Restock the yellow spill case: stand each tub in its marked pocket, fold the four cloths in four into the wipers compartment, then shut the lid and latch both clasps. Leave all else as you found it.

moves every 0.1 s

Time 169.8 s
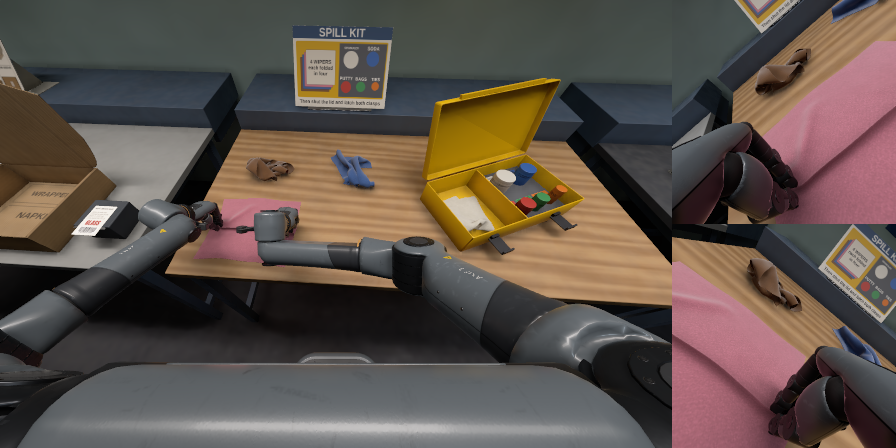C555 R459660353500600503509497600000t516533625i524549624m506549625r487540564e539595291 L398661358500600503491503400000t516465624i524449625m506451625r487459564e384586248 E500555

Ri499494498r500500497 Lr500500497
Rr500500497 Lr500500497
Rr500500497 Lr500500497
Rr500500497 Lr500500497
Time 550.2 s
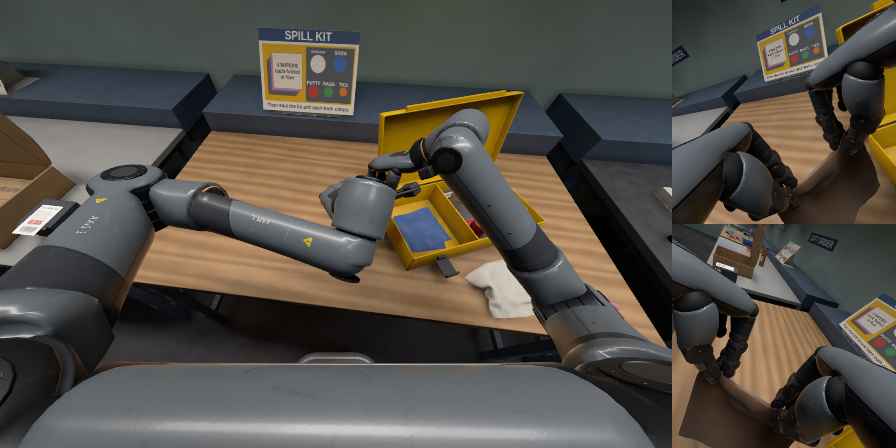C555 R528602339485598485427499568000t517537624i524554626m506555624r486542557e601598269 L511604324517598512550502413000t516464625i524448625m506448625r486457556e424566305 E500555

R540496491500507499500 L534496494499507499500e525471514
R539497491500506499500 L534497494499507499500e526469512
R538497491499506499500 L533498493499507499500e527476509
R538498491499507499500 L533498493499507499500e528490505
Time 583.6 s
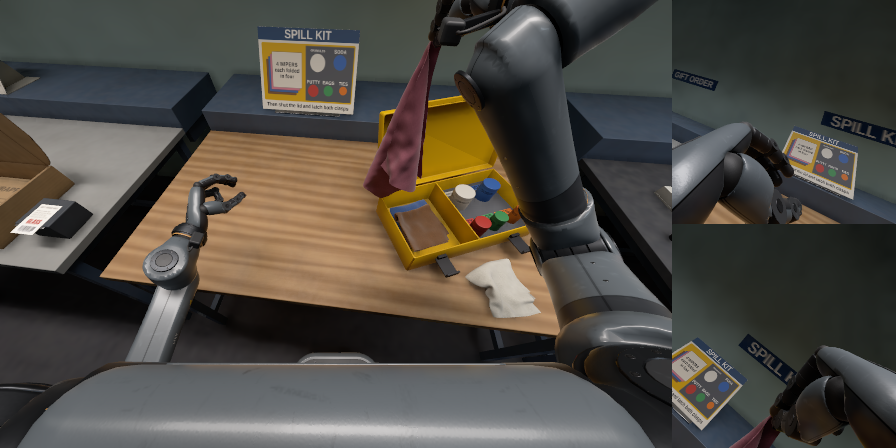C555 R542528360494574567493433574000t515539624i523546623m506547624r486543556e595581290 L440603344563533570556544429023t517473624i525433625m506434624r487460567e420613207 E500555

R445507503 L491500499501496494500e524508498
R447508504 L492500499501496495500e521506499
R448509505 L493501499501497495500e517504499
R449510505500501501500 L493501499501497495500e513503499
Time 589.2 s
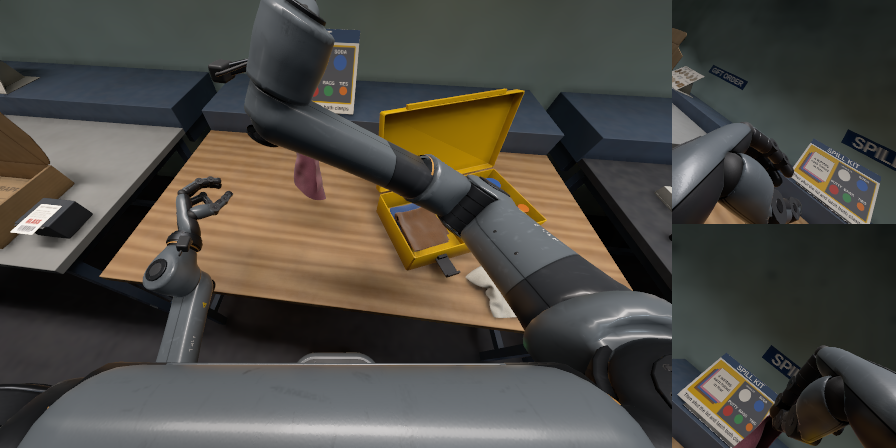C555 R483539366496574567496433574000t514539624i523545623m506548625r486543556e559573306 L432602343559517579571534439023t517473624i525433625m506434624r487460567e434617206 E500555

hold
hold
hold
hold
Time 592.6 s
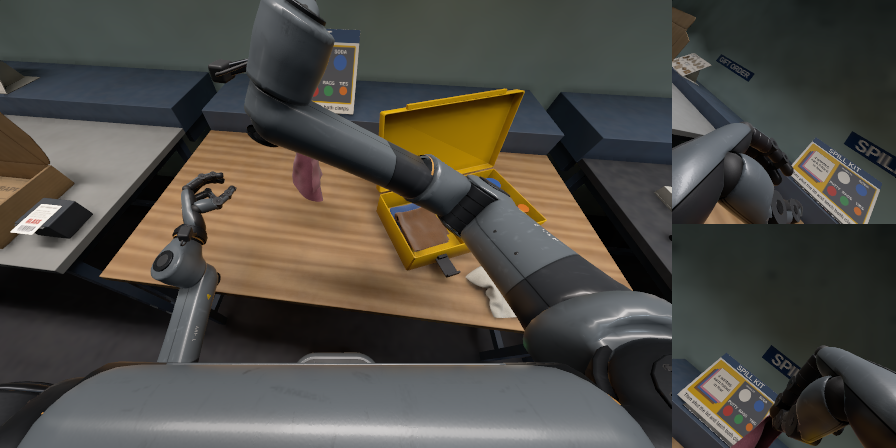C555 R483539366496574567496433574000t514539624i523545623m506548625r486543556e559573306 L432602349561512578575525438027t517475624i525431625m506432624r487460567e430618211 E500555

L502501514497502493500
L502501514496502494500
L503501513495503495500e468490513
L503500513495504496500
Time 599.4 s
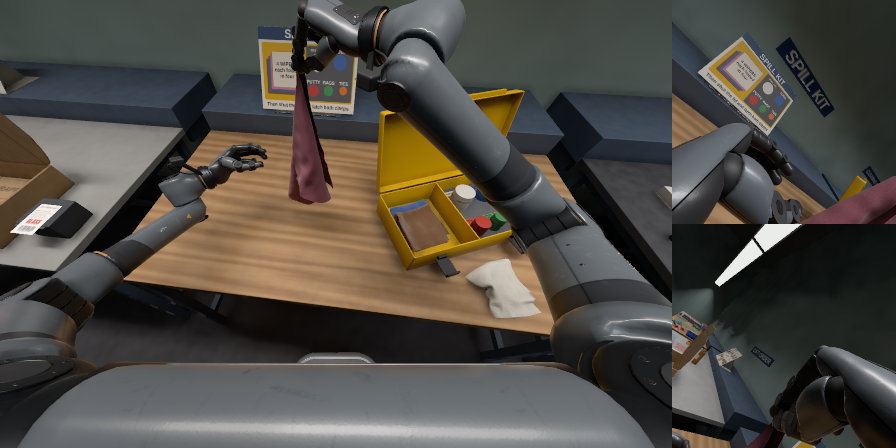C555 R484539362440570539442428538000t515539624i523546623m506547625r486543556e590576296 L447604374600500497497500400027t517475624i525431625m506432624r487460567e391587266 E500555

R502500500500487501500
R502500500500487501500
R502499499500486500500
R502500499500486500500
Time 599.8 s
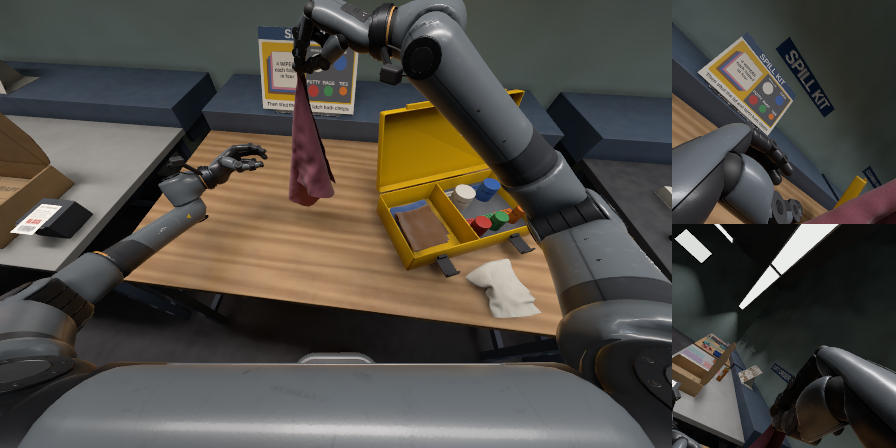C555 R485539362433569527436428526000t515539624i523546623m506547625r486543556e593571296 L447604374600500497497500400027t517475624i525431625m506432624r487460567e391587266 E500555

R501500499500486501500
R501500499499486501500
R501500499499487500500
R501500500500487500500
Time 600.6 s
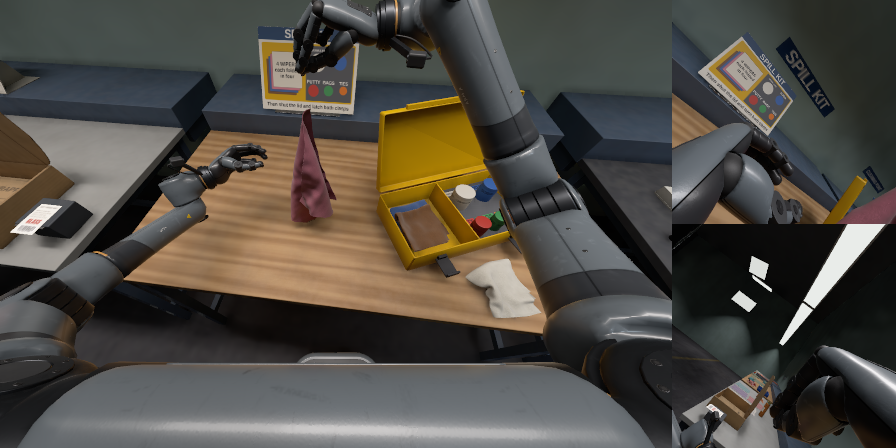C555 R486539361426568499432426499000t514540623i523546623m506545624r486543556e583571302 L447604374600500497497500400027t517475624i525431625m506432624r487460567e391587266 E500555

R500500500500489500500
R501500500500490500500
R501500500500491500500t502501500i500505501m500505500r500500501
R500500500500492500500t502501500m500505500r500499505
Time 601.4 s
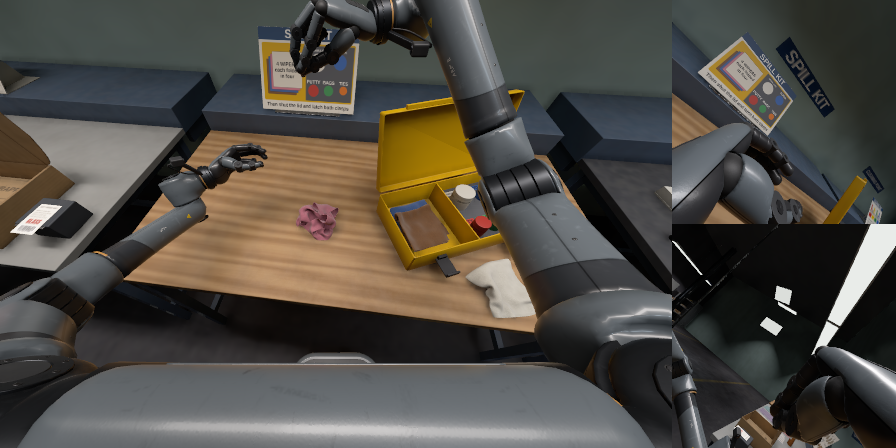C555 R486539360428567481435426483000t514539624i523547624m506550624r487542561e573566307 L447604374600500497497500400027t517475624i525431625m506432624r487460567e391587266 E500555

R500499499500495500500t502502499i500504501m500501500r500499500
R501500499500496500500m500500499r500499503
Rm500499500
R500500500500498500500t502504499i500503500m500499500r500500501
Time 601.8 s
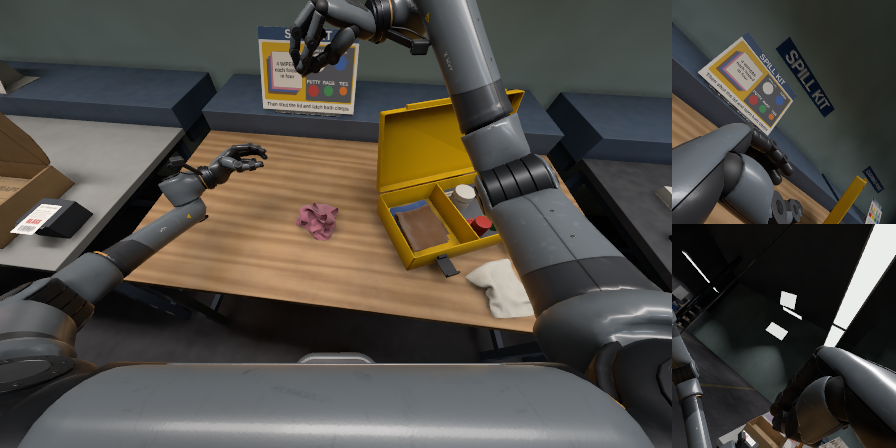C555 R486540360429567478436426480000t514539623i524548624m506550624r487541563e571564308 L447604374600500497497500400027t517475624i525431625m506432624r487460567e391587266 E500555

Ri500503500r500500499
Ri500504501
hold
Rt502503499
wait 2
Ri500504500
hold
Rt501503499 L500499500
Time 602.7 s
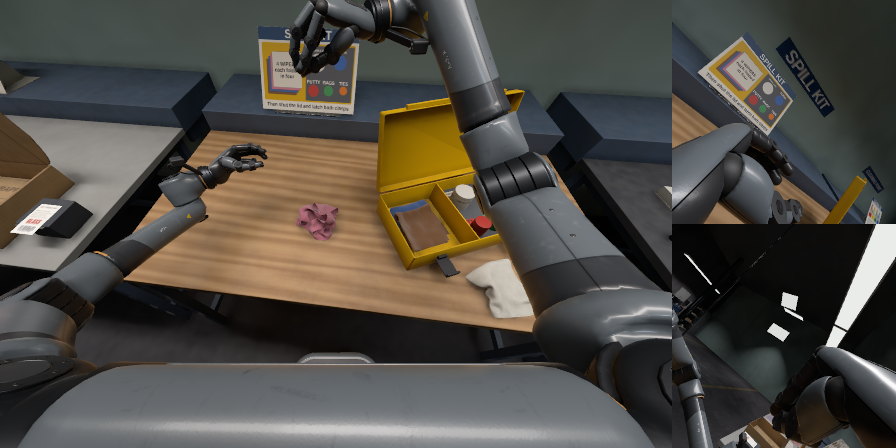C555 R486540360430567477436426479000t514539623i524548624m506550624r487541562e570564308 L447604374600500497497500400027t517475624i525431625m506432624r487460567e391587266 E500555

L500497501501499500500
L501493504503498501500
L502489507506496502500
L503484509508495502500e499498501
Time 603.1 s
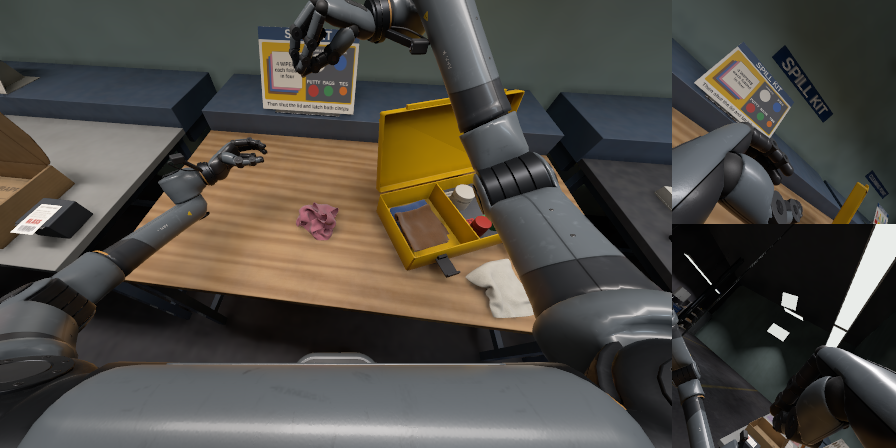C555 R486540360430567477436426479000t514539623i524548624m506550624r487541562e570564308 L448601376600502500500505400027t517475624i525431625m506432624r487460567e392588266 E500555

L503481511509493503500e498495502
L504477513510492504500e498495502
L505474514511491505500e499496502
L506473514511490506500e498496502
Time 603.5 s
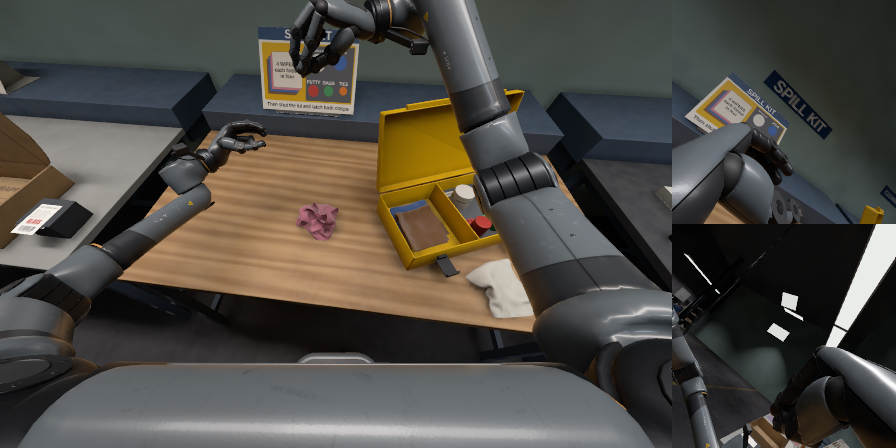C555 R486540360430567477436426479000t514539623i524548624m506550624r487541562e570564308 L449592382599506512511520403027t517475624i525431625m506432624r487460567e391586267 E500555

L506471514511489507500e498495502
L508472513510489509500e498495502
Ri500504501 L509474511509489511500e498495502
L509480508507490513500e498496501
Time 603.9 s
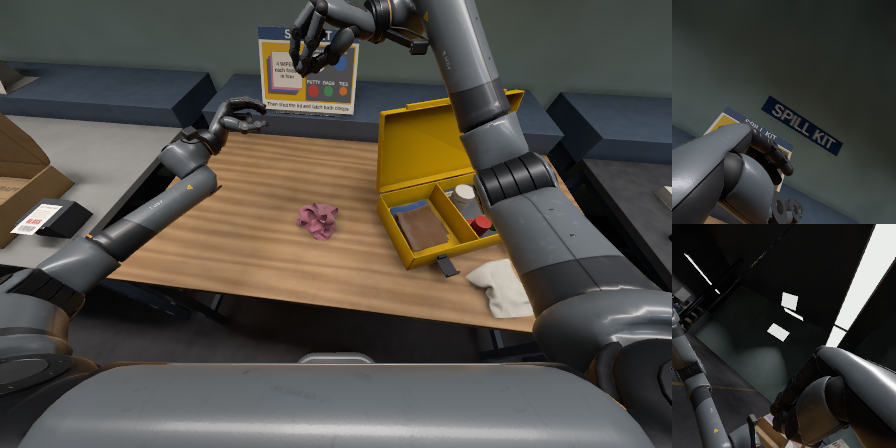C555 R486540360430567477436426479000t514539623i524548624m506550624r487541562e570564308 L453579389593518532523539411027t517475624i525431625m506432624r487460567e390583268 E500555

L508488505506491515500e498497500
L505499504504492516500e499500499
L501511503502494517500
Ri500505501 L496523501500495518500
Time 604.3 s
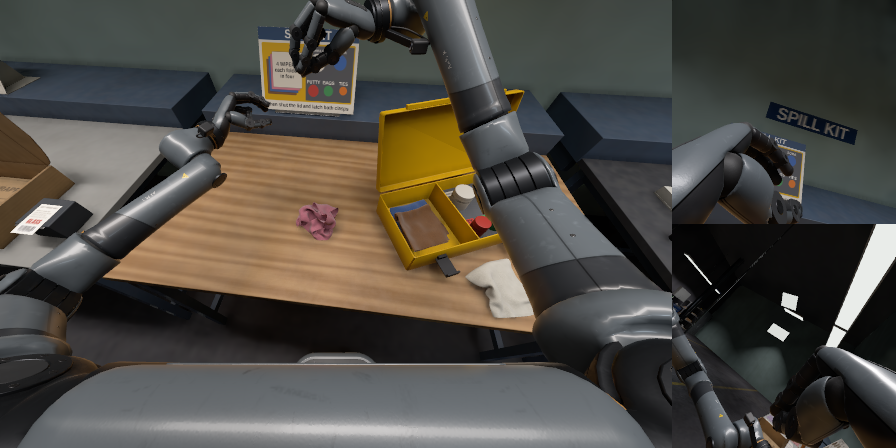C555 R486539360430567477436426479000t514539623i524548624m506550624r487541562e570564308 L454582392582537542521549415027t517475624i525431625m506432624r487460567e389583268 E500555

Ri500505501 L492531500499497518500e502508494
Ri500505501 L490537498499499518500e502510493
Rt501502499i500504501 L492542494498501518500e502510492
Ri500504500 L492543491498502518500e503510492
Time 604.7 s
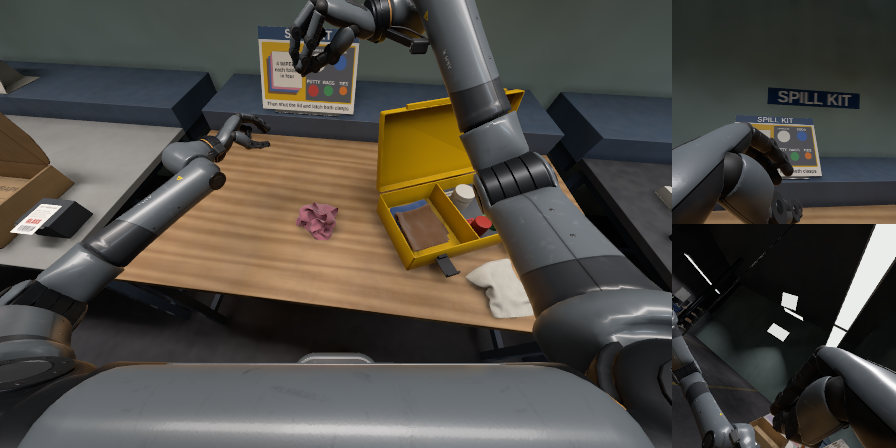C555 R486539360430567477436426479000t514539623i524549624m506550624r487541562e570564308 L450596391571556543512551415027t517475624i525431625m506432624r487460567e390586265 E500555

Ri500504500 L495542487498505518500e503510491
Ri500504500 L498541484499508517500e503510491
Rt501503499i500504500 L501538482500511516500e503509492
Ri500504500 L503535480501512515500e503509492
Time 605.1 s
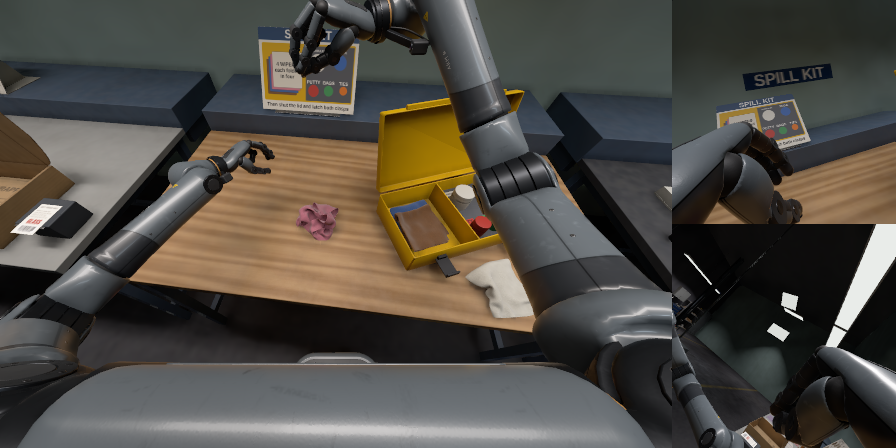C555 R486540360430567477436426479000t514539623i524548624m506550624r487541562e570564308 L448617383558574535487550415027t517475624i525431625m506432624r487460567e392591261 E500555

Ri500504500 L505532477502513514500e502508491
Ri500504500 L508528476503515512500e502508492
Ri500504500 L509524476504516510500e503508492
Ri500504500 L510519477505516508500e503507492
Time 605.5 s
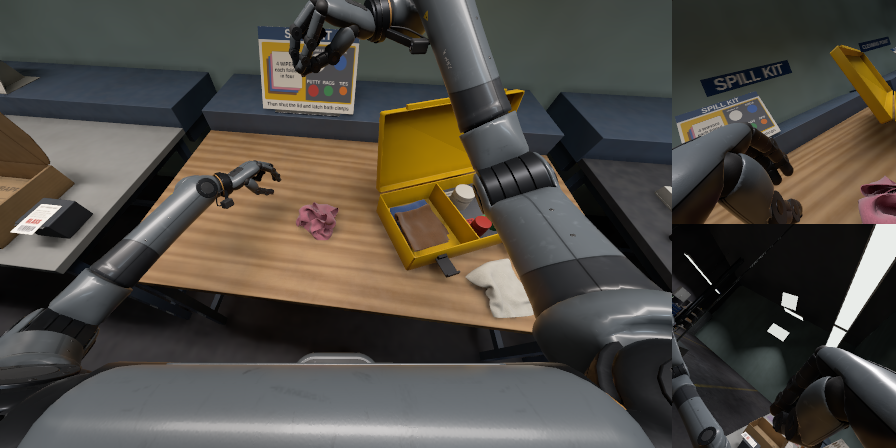C555 R486539360430567477436426479000t514539623i524548624m506550624r487541562e570564308 L451628374552581528464550421027t517475624i525431625m506432624r487460567e393595257 E500555

Ri500504500 L510515477506515506500
Ri500504500 L510512478508515504500
Ri500504500 L510509480509514503500
Ri500504500 L510506482509513502500e502504494
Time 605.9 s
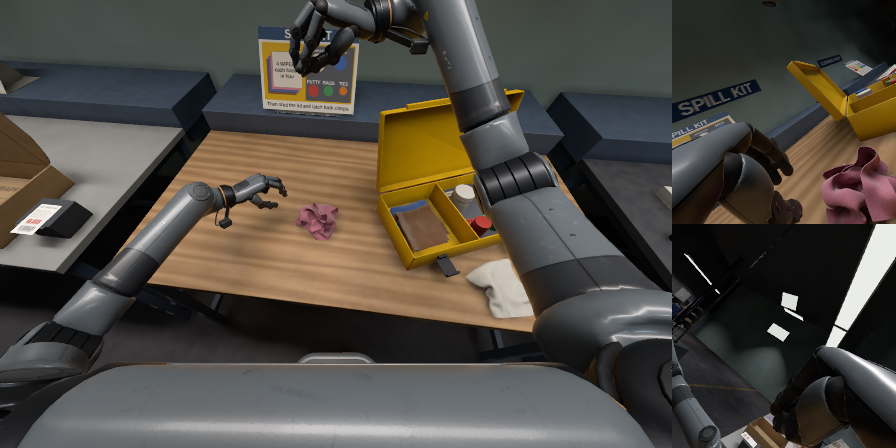C555 R486539360430567477436426479000t514539623i524548624m506550624r487541562e570564308 L455634364551582526445555437027t517475624i525431625m506432624r487460567e394598253 E500555

Ri500504500 L509504484509512502500e500502496
Ri500504500 L508502486508510501500e501503496
Ri500504500 L508501487508509500500e502504495
Ri500504500 L507500489507507500500e502503496
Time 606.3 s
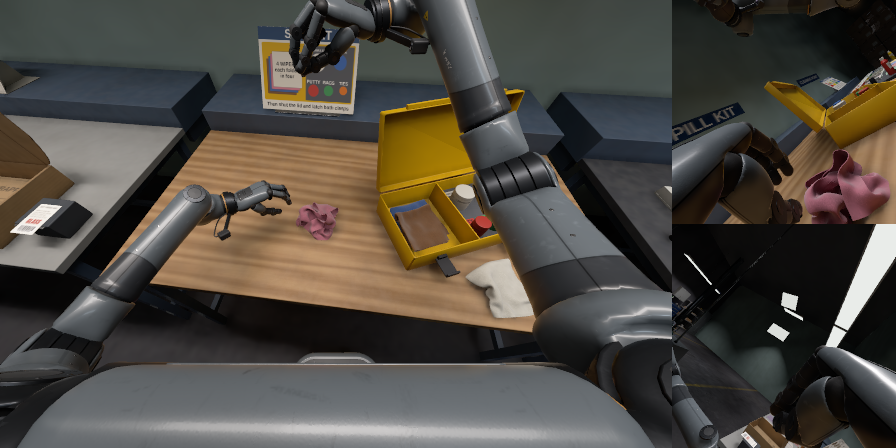C555 R486539360430567477436426479000t514539623i524548624m506550624r487541562e570564308 L459635358554579528435560454027t517475624i525431625m506432624r487460567e395599251 E500555

Ri500504500 L505499492506506499500e502502497
Ri500504500 L504499494505504499500e501502498
Ri500504500 L502500496503503499500e501501498
Ri500504500 L501500497501502500500
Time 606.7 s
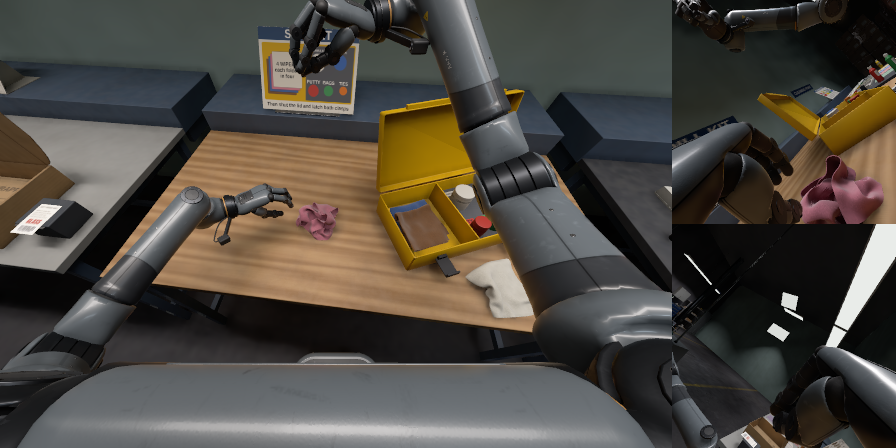C555 R486540360430567477436426479000t514539623i524548624m506550624r487541562e570564308 L461634355557577530433564463027t517475624i525431625m506432624r487460567e395600250 E500555

Ri500504500
Ri500504500 L500500500500500500500
Ri500504500
Ri500504500
Ri500503500 Lt500496500i500503500m500502500
Ri500503500 L501500500499499500500t500495500i499505500m500504500
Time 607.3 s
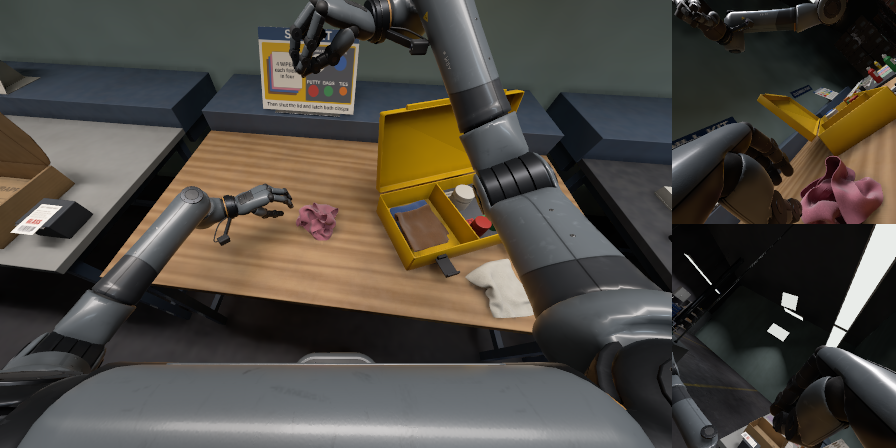C555 R486540360430567477436426479000t514539623i524548624m506550624r487541562e570564308 L461634355557577530433564463024t517473624i525433625m506433624r487460567e395600250 E500555

Ri500504500 L501501500497498499500t500495500i500505500m500504500
Ri500504500 L501502500494497499500t500498500i500501500m500501500
Ri500504500 L501503500492497499500t501493498i500503499m500502499r500500499
Ri500504500 L501502501490496498500t500499500i500501500m500501500r500500501
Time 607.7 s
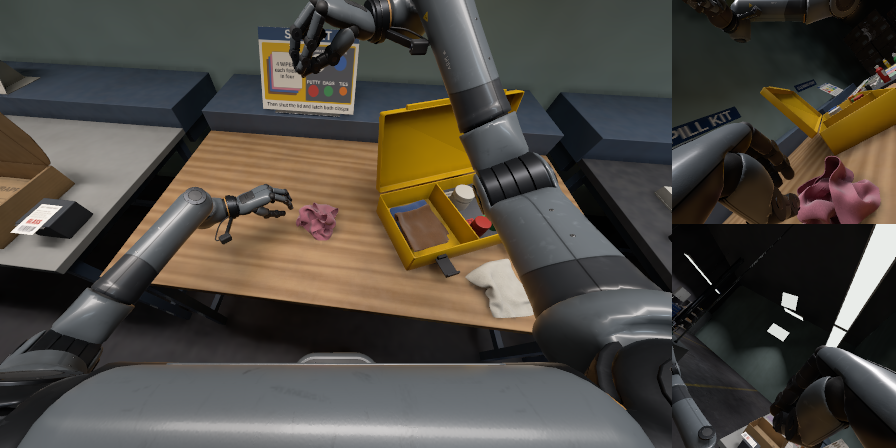C555 R486540360430567477436426479000t514538623i524548624m506550624r487541562e570564308 L462635355557578526435562456016t517468623i525436625m506435624r487460566e394599250 E500555

Ri500504500 L501503501488494498500t500495498i500504499m500503499r500500499
Ri500504500 L501504501488494498500t501491498i500505499m500504499r500500497
Ri500504500 L501504501488494498500t500503501i500499500m500500501r500500501
Ri500504500 L501503502488494497500r500500502
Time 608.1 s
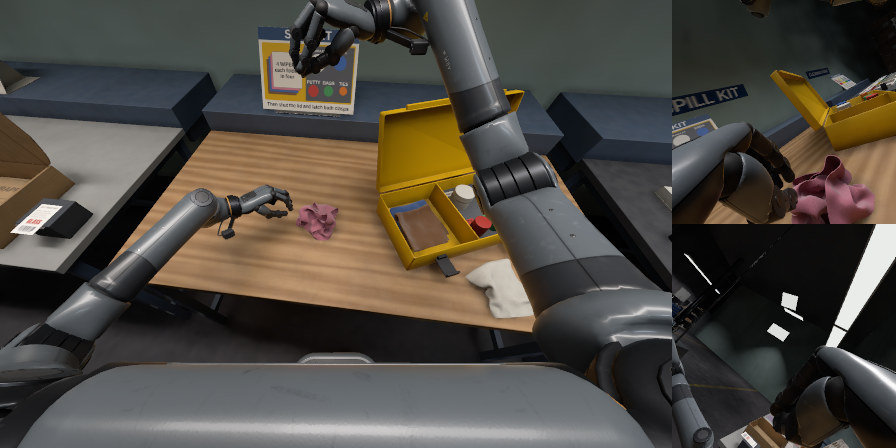C555 R486540360430567477436426479000t514538623i524548624m506550624r487541562e570564308 L462637355558580517442555440006t518462622i525440624m506439624r487460565e393597252 E500555

Ri500504500 L501504501488495498500r500500502
Ri500504500 L501504501488494498500e494491507
Ri500504500 L501504501488494498500e494490507
Ri500504500 L501504501488494498500
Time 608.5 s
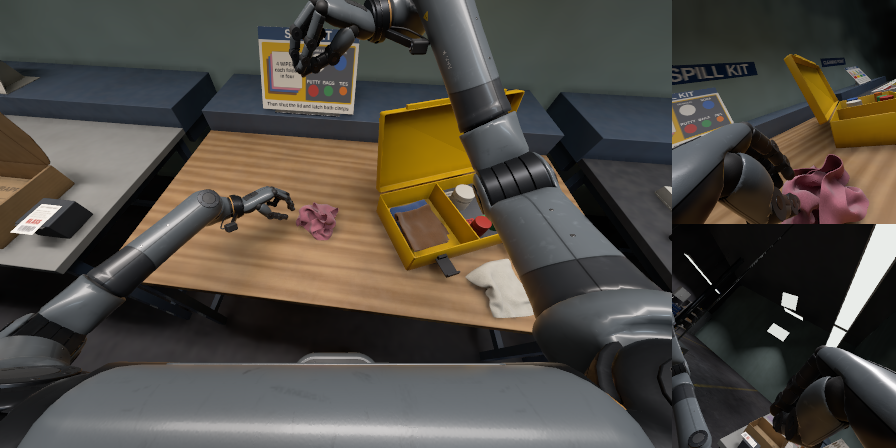C555 R486540360430567477436426479000t514538623i524548624m506550624r487541562e570564308 L463639355560580506450543425016t517469624i525437624m506437625r487460567e390593254 E500555

Ri500504500 L501504502488494498500
Ri500504500 L501504501488494498500
Ri500504500 L501504501489495498500
Ri500504500 L501504501489495498500
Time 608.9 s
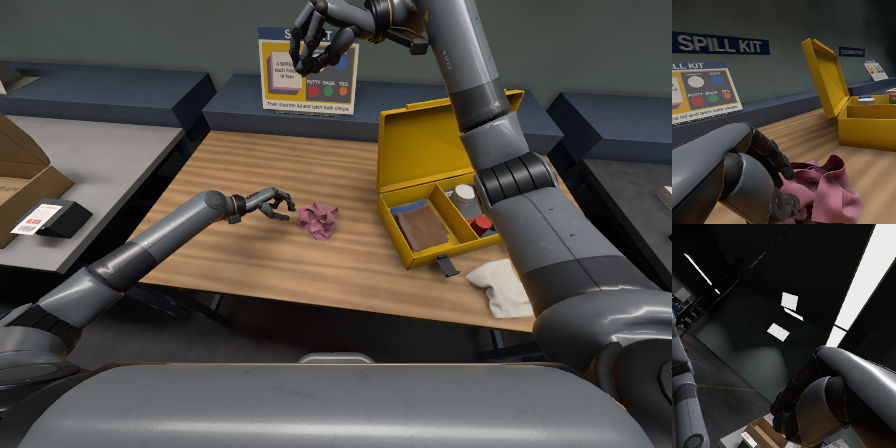C555 R486540360430567477436426479000t514538623i524548624m506550624r487541562e570564308 L463641356563578497458530414016t517469624i525437624m506437625r487460567e389590257 E500555

Ri500504500 L501505501488494498500
Ri500504500 L501504501488494498500
Ri500504500 L501504501488494498500
Ri500504500 L501504501488494497500
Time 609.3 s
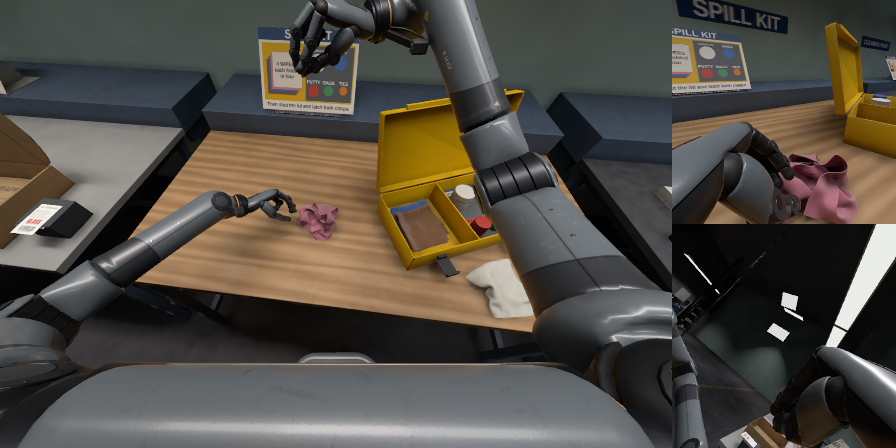C555 R486540360430567477436426479000t514538623i524548624m506550624r487541562e570564308 L464642356566574489467515407016t517469624i525437624m506437625r487460567e389588260 E500555

Ri500504500 L501504501488494497500
Ri500504500 L501505501488495498500
Ri500504500 L501504501489495498500e500494508
Ri500504500 L503506500490495498500e500496507
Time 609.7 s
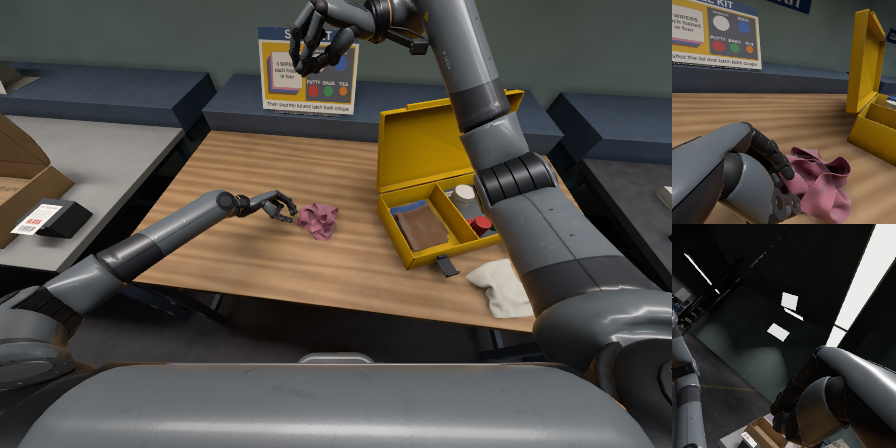C555 R486540360430567477436426479000t514538623i524548624m506550624r487541562e570564308 L464644356570569482475500403016t517469624i525437624m506437625r487460567e390587262 E500555

Ri500504500 L504508500491496499500
Ri500504500 L507510499494497499500
Ri500504500 L509510500
Ri500504500 L509510499
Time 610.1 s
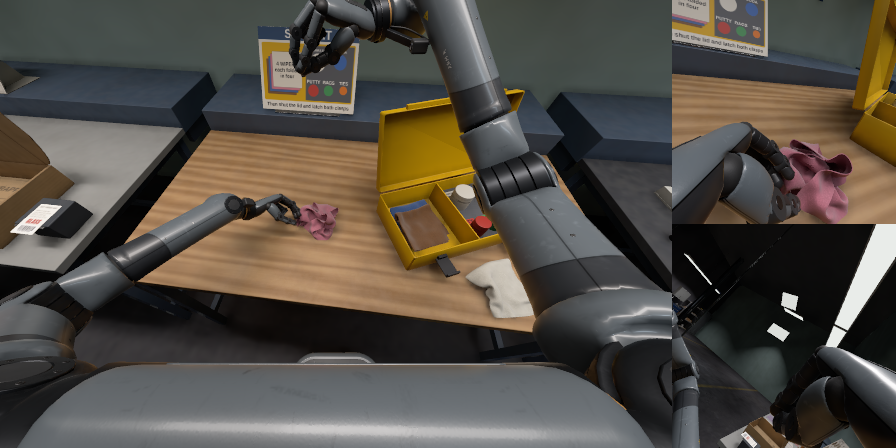C555 R486539360430567477436426479000t514538623i524548624m506550624r487541562e570564308 L467648356572566479478493403016t517469624i525437624m506437625r487460567e391588264 E500555

Ri500504500 L508508499
Ri500504500 L507508499
Ri500504500 L506507499
Ri500504500 L503504500
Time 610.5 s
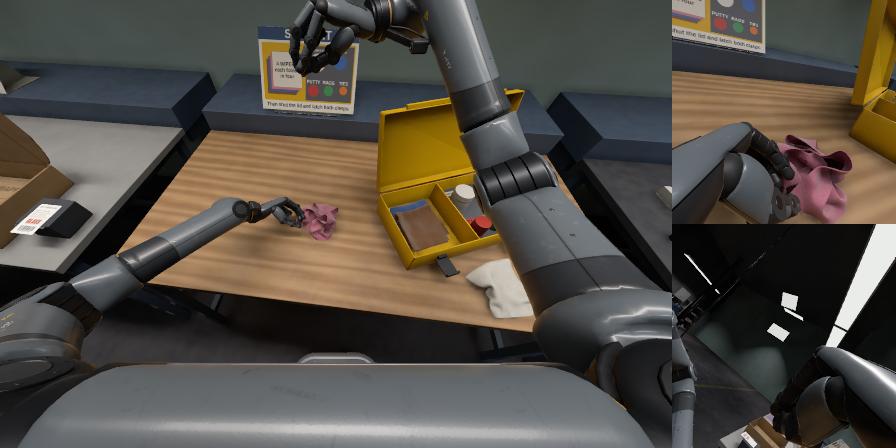C555 R486539360430567477436426479000t514538623i524548624m506550624r487541562e570564308 L470652356572567480478493403016t517469624i525437624m506437625r487460567e393590265 E500555

Ri500504500 L501501500
Ri500504500
Ri500504500
Ri500504500
Ri500504500 L500501499
Ri500504500 L500504499
Ri500504500 L500506498
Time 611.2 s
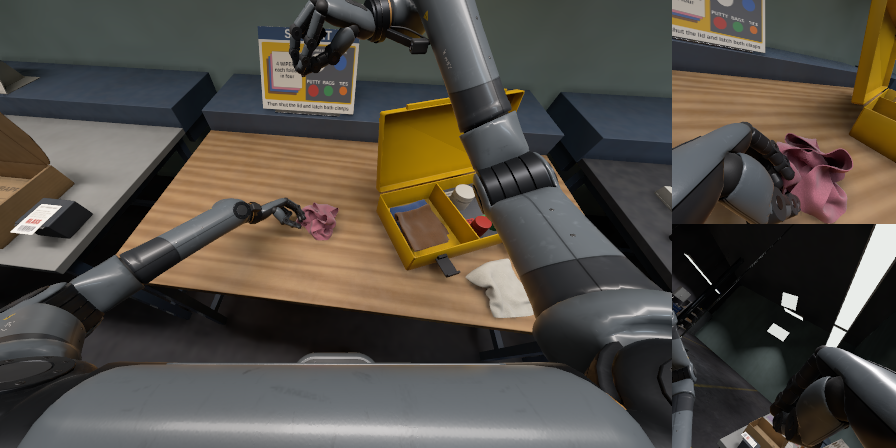C555 R486539360430567477436426479000t514538623i524548624m506550624r487541562e570564308 L470652356572567480478494403016t517469624i525437624m506437625r487460567e393591265 E500555

Ri500504500 L500507498
Ri500504500 L500506498
Ri500504500 L501506498
Ri500504500 L503505499
